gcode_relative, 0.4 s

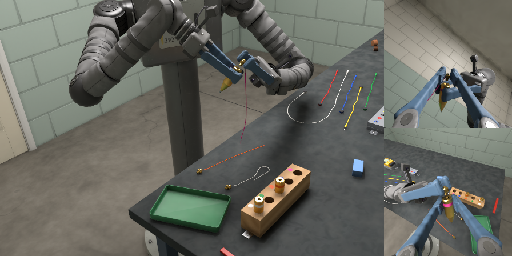R 557 27 1152, 40 63 -67, 88 -47 9, 17. L 561 57 1190, 50 -63 59, -86 -27 44, 12. Camera 1484 -338 1594, -83 21 -52, 28 96 -8

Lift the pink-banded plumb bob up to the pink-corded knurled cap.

T1 G91 G1 X0.0 Y0.1 Z0.0 A0.0 B0.0 C0.0 S0.0
T2 G91 G1 X0.0 Y0.1 Z0.0 A0.0 B0.0 C0.0 S0.0
